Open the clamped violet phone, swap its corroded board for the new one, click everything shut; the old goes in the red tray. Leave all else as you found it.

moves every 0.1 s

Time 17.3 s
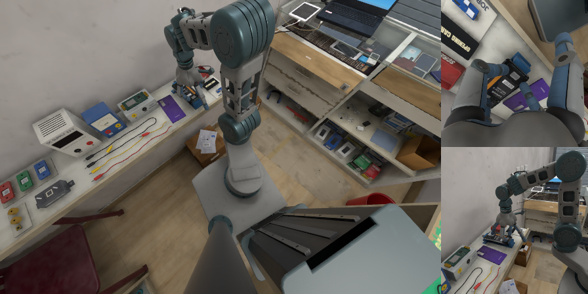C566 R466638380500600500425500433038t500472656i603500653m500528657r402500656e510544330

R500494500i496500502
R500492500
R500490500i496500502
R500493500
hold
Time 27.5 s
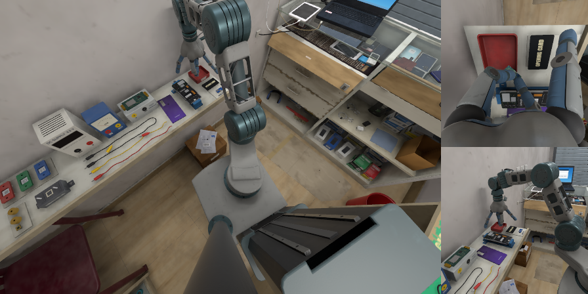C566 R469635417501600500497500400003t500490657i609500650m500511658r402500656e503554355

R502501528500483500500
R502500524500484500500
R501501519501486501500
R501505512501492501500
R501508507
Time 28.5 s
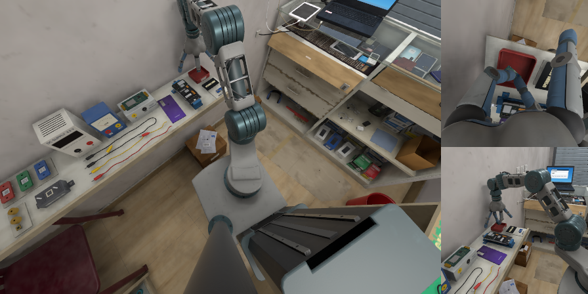C566 R470640428500600500520500402003t500490657i609500650m500511658r402500656e501561364

R500519500
R500517500
R500514500
R500511500
Rt500504498i504500497m500493496r494500497
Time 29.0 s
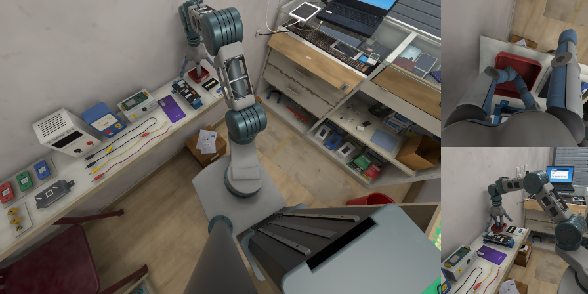C566 R470647428500600500521500402003t500490657i609500650m500511658r402500656e500563366

Rt500499499i510500493m500500498r484500490
R500500500t500495500m500504500r480500487
Rt500494500i506500495m500505500r482500488
Ri505500495m500505501r489500492
Ri506500494r492500494
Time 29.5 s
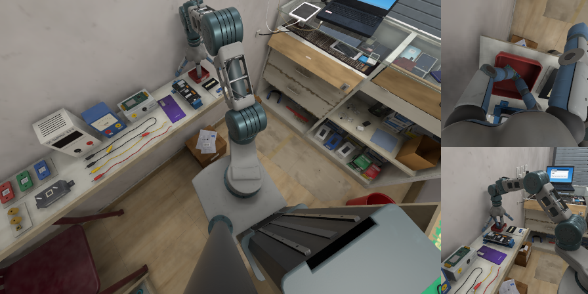C566 R470648428500600500521500402013t500484657i619500642m500516657r380500642e500563366

Ri506500495r495500496
hold
Rt500501500
hold
R500498500
R500491500
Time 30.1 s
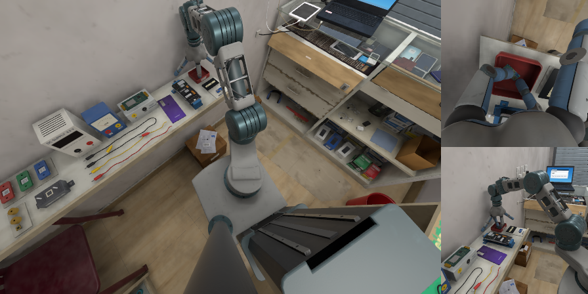C566 R470647428500600500521500402013t500484657i624500638m500516657r376500638e500563366

R501483499
R503478497
R505478495500501500500
R507484493500506500500
R508492490499512499500
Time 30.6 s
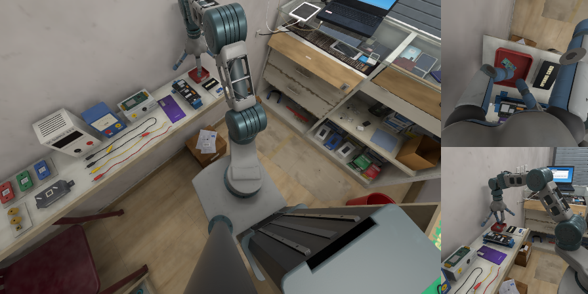C566 R471638426500600501517501401013t500484657i624500638m500516657r376500638e503559362

R511497487499516499500t500503499i499500501m500495498r501500501
R514499484500517500500t500502500i499500500m500497500r501500500
R517498482500517500500t500502499i499500501m500496498r501500501
R517498482500518500500t500499501i501500499m500501501r499500499
R516499482500518500500t500502499i499500501m500497498r501500501
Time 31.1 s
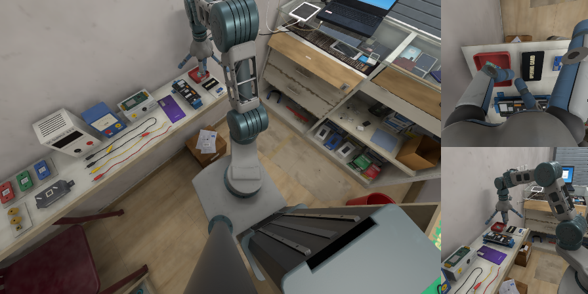C566 R479636418500600501486501401007t500487657i624500638m500513656r376500638e508553354

R517499481499518500500t500505498i495500504m500493497r505500504
R517498481499517500500t500501500i499500500m500499500r501500500
R517499482500517500500t500502499i498500502m500497498r502500501
R516499482500518500500t500497502i503500497m500505503r496500497
R516498482499518500500i503500498r498500499
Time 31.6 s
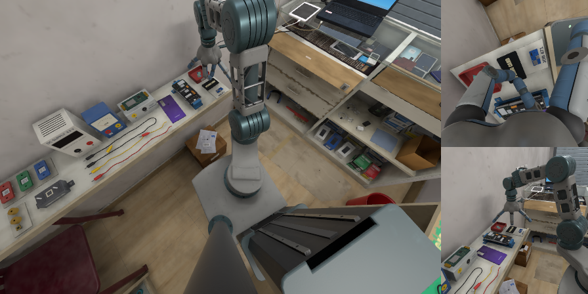C566 R488636408500600501454501411002t500489656i622500640m500510655r378500640e515548345

R517498482499518500500r498500498
R517499482500518500500
R515499484500517499500
R513500486499514499500
R509504491499509500500
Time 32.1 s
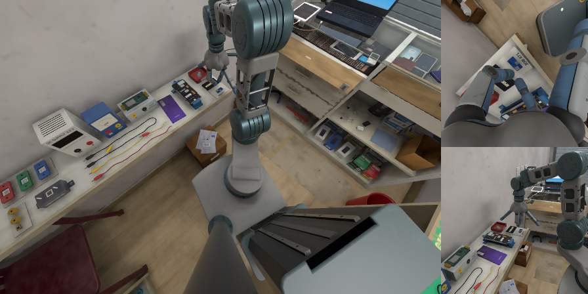C566 R496635399500600501429501430008t500487657i624500638m500514658r376500638e520545336

R505507495
R502505498500501500500
R500502499
hold
hold
hold
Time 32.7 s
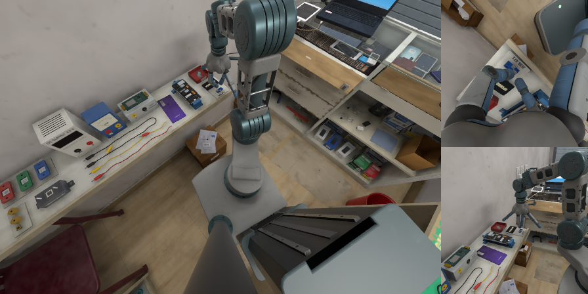C566 R497637398500600500426500433008t500487657i624500638m500514658r376500638e521545335

R500506501
R500513501
R500515501
R500514501
R500511500
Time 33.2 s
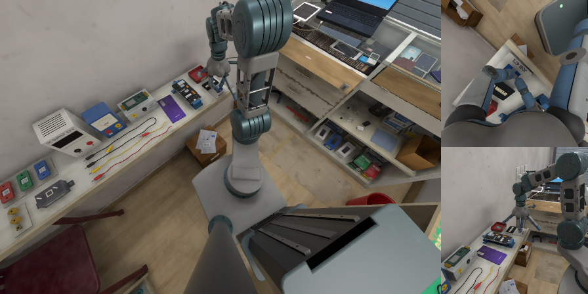C566 R497643398500600500426500433008t500487657i624500638m500514658r376500638e520545338

R500509500
hold
hold
R500500500
Rt500505500m500495500
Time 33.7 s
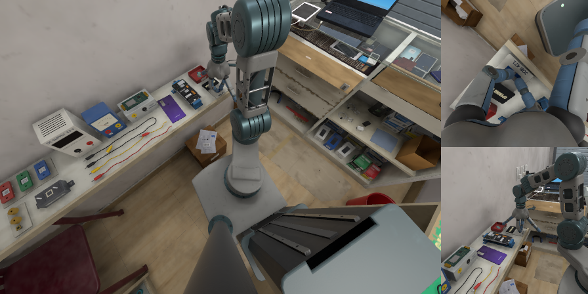C566 R497645398500600500426500433008t500487657i624500638m500514658r376500638e519545339

hold
Rt500505500m500497500
Rt500501499m500498499
Rt500504497i498500502m500493496r502500501
Rt500507495i494500505m500489493r506500505
Ri493500506r507500506
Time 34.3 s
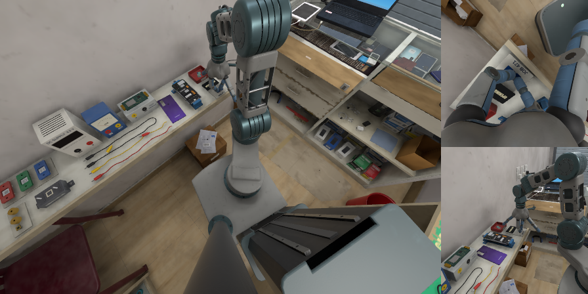C566 R497645398500600500426500433003t500489658i623500639m500511658r378500640e519545339

Ri493500506r507500505
Ri493500505r507500505
Ri493500505r507500505
Ri493500505r507500505
R500497500i493500505r507500505
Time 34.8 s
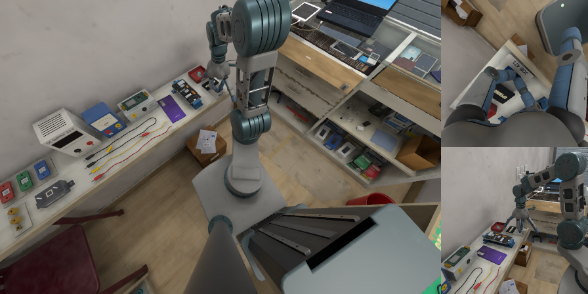C566 R497645398500600500426500433003t500490657i611500648m500511657r390500649e519545339

R500490500i493500505r507500504
R498481499i493500504r507500504
R494473497i496500502r508500504
R484474491r507500504
R469484481i497500502r506500503
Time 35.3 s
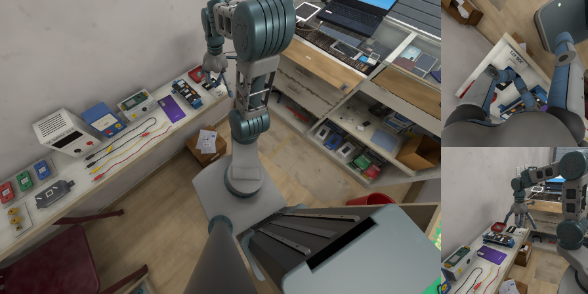C566 R494635396500600501426500433003t500490657i604500653m500511657r399500654e520544333

R458493475i496500502
R455496473
R457497473499501500500
R460498475
R467501480i498500501
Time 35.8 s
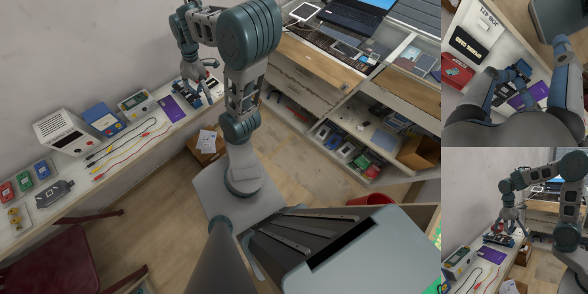C566 R470633381501600500425501433003t500490657i600500655m500511657r402500655e512544328

R478505486
R488506493
hold
R499501499
hold
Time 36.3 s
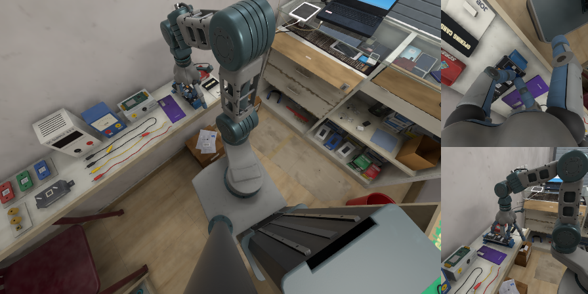C566 R465634379500600500425500433003t500490657i598500656m500511657r402500655e509544328

hold
hold
R500507500
R500513499500499500500
R500513499
R501508500
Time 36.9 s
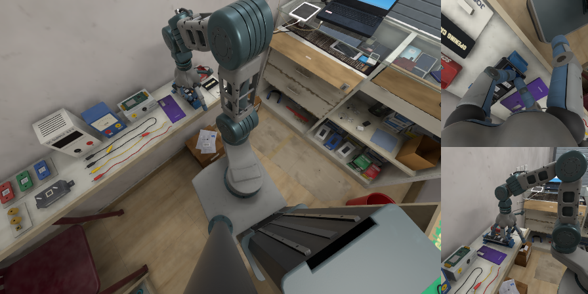C566 R465639378500600500426500433003t500490657i598500656m500511657r402500655e509544329

R500505500
R500505500
R501503500
R502502501
Rt500504497i506500497m500493496r493500497
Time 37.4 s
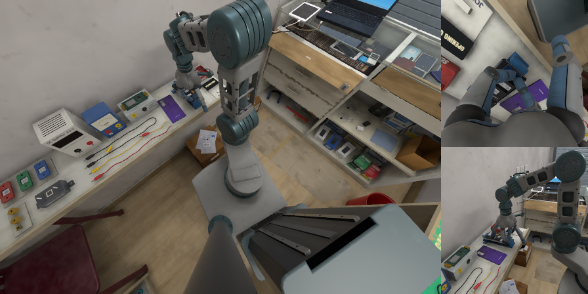C566 R466640379500600500426500433003t500489657i598500656m500511657r402500655e508544329

Rt500499499i518500489m500500498r483500490
R500501500500500500500t500495500i519500488m500504500r483500489
R500500500t500495501i515500490m500505501r486500490
Rt500494502i512500491r488500491
Ri508500493r493500495
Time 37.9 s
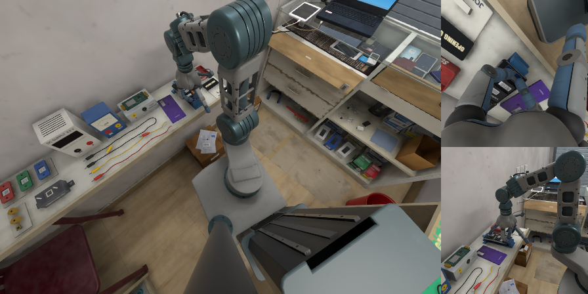C566 R466641379500600500426500433011t500485657i618500643m500515657r383500644e508544329

Rr495500496
Ri503500497r496500497
hold
hold
R500493500
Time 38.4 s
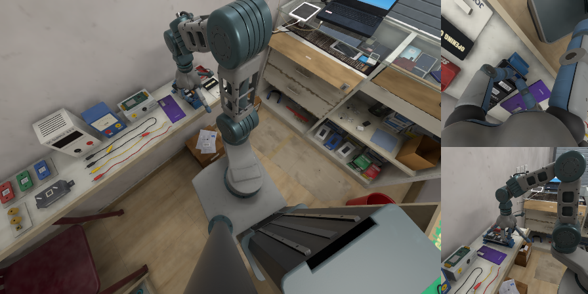C566 R466640379500600500426500433013t500484658i624500638m500516658r376500638e508544329

R500484501
R495477507t500500499
R489476515t500495499m500506500
R483483523t500486500m500515500
R481492527500501500500
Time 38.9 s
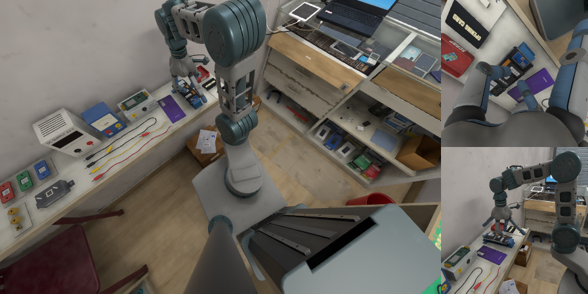C566 R461630386500600500426500433031t500474658i624500638m500524658r376500638e506544331

R484501522t500491500
R490506514m500505500
R496504506
hold
R500500500
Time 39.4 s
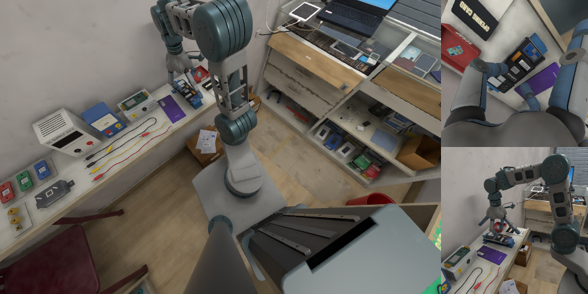C566 R457631391500600500426500433044t500469657i624500638m500531658r376500638e500546337

hold
hold
R500506499
R500512499
R500515500
R500513500
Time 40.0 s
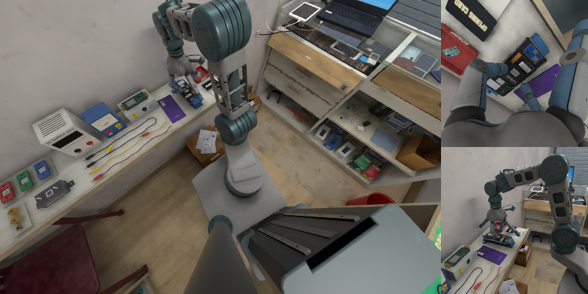C566 R457636391500600500426500433044t500469657i624500638m500531658r376500638e500547338

R500510500
R500507500
R500504500
hold
R500501500
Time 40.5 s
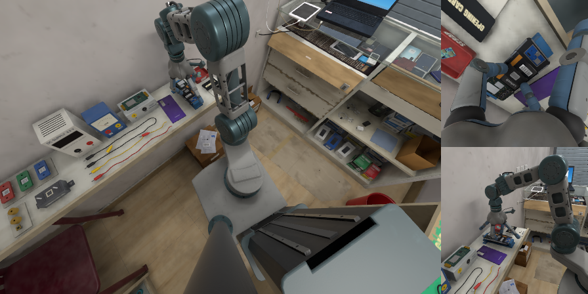C566 R457639391500600500426500433043t500469657i624500638m500531657r376500638e499547339

Rt500504500m500496500
Rt500506498i499500501m500491497r501500501
Rt500512495i496500504m500482492r504500504
Rt500516493i493500506m500475488r507500506
Ri493500506r507500506
Ri493500506r507500506
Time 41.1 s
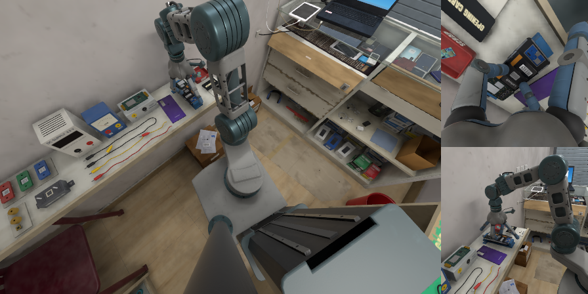C566 R457639391500600500426500433038t500472657i619500643m500528657r381500643e499547339

Ri493500505r507500505
Ri493500505r507500505
Ri494500504r507500505
Ri493500505r507500505
hold
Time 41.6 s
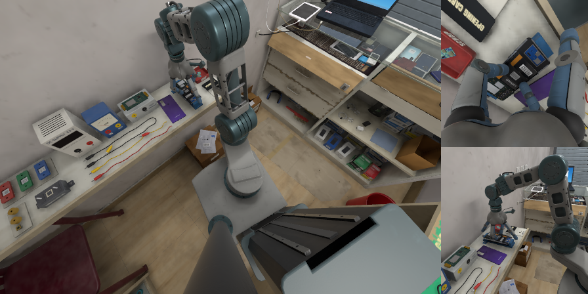C566 R457639391500600500426500433038t500472657i609500650m500528657r391500650e499547339

R500500500i495500503r502500501
R500495500i501500499r498500499
R501489499
R505484494i499500500
R510482488i496500502
